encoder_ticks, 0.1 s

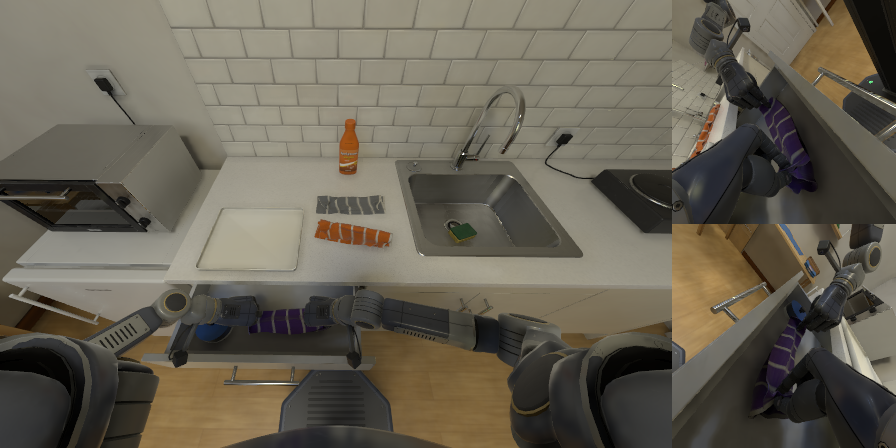R joints 48 37 -122 100 30 -39 -19, 302 52 834, 23 4 -97, 1 100 4, 0, tips 13 36 125, 17 50 125, 7 45 63, -10 43 56, -22 42 51. L joints 96 64 -132 97 106 -41 -109, 303 248 834, 23 -5 -97, 1 100 -5, 0, tips 10 -39 124, 18 -49 125, 6 -45 63, -10 -43 56, -22 -42 51. Torso joints 685. Base. Head 0 52. Camera 108 1 1540, 62 0 -78, 0 -100 0
2591,2464,661,3181,2387,1610,1832,0,13,36,125,17,50,125,7,45,63,-10,43,56,-22,42,51,3138,2781,545,3152,3250,1580,813,0,10,-39,124,18,-49,125,6,-45,63,-10,-43,56,-22,-42,51,685,0,0,2048,2047,2634

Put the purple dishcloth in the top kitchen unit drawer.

2595,2462,653,3169,2385,1623,1830,0,17,64,113,22,24,112,7,45,62,-10,43,56,-21,41,51,3135,2771,543,3140,3246,1582,808,0,18,-66,113,22,-23,111,6,-45,63,-10,-43,55,-21,-42,51,685,0,0,2048,2047,2634
